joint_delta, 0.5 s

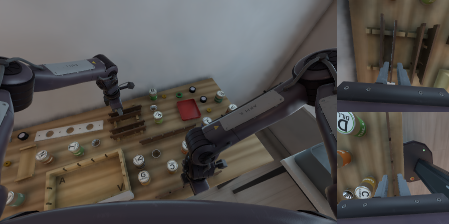R joints 89 20 -130 124 -56 -22 78, 259 -88 91, 0 0 -100, -94 -34 0, 22. L joints 86 24 -124 57 -57 16 59, 592 243 90, 0 0 -100, -94 -34 0, 19. Torso joints 864. Base. Head 0 55. Camera 128 1 744, 57 0 -82, 0 -100 0

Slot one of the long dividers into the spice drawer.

R370530527406509433393500 L430450481401543515487500 B500500500 E500499
